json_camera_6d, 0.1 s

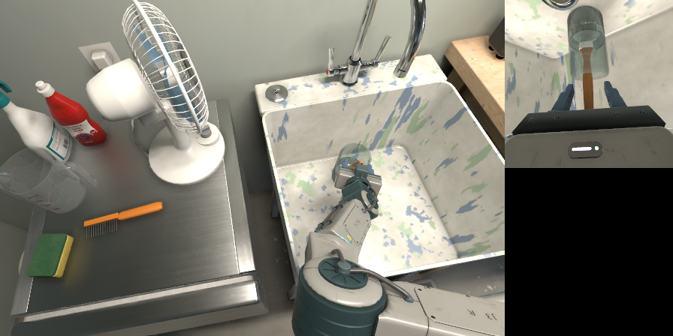R 310 -6 851, 30 -45 84, -95 -25 20, 58. Camera 1515, -7 -47 -88
{"arm": {"position": [0.310, -0.006, 0.851], "rotation": [-0.126, 0.858, 0.498, -0.947, -0.254, 0.199], "gripper": 0.058}}

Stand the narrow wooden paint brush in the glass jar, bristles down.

{"arm": {"position": [0.310, -0.007, 0.850], "rotation": [-0.127, 0.857, 0.500, -0.947, -0.255, 0.197], "gripper": 0.059}}
